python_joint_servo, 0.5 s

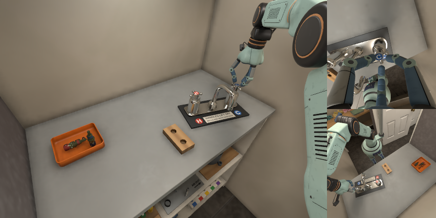R joints 47 31 62 8 79 105, 409 -419 145, 0 0 -100, -89 -45 0, 26, tips 0 -23 147, 17 10 147, -17 10 147. Torso joints 166. Base. Camera 122 237 490, 60 -48 -64, -59 -80 5
arm.servo_j([0.817, 0.547, 1.086, 0.147, 1.376, 1.837])
arm.gripper.move(0.026)
arm.move_thumb(0.000, -0.023, 0.147)
arm.move_index(0.017, 0.010, 0.147)
arm.move_middle(-0.017, 0.010, 0.147)
torso.move(0.166)
base.move(0.000, 0.000, 0.000)

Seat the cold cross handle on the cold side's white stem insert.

arm.servo_j([0.805, 0.554, 1.071, 0.145, 1.383, 1.851])
arm.gripper.move(0.007)
arm.move_thumb(0.000, -0.014, 0.147)
arm.move_index(0.009, 0.005, 0.147)
arm.move_middle(-0.009, 0.005, 0.147)
